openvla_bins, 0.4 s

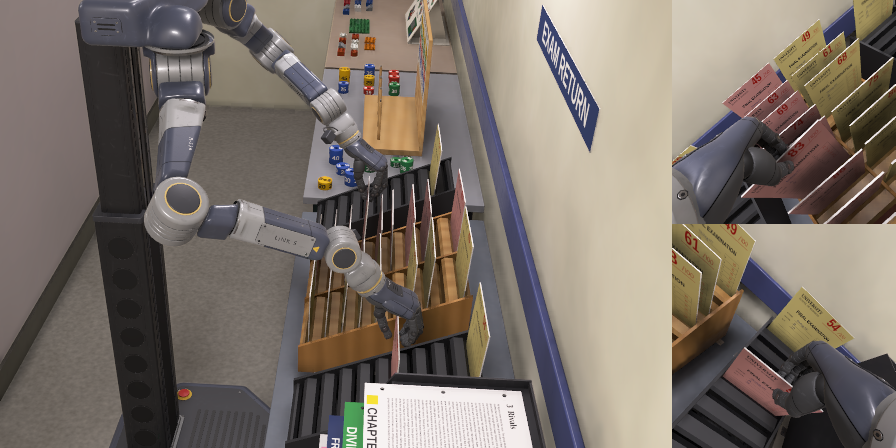R 116 211 1596, -3 85 53, 100 0 6, 14, tips 15 33 124, 21 62 126, 4 61 125, -13 62 121, -27 64 110. L 80 -71 2008, -4 90 44, -97 -14 20, 0, tips 15 -40 124, 21 -54 126, 4 -52 124, -13 -48 122, -27 -50 109. Base. Camera 2014, 3 -85 -53

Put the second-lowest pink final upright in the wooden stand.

126 135 132 128 128 128 4 128 133 128 128 121 128 128 123 129 128 123 128 128 121 128 121 156 135 136 129 127 0 128 128 128 128 128 128 128 128 128 128 128 128 128 128 128 128 128 128
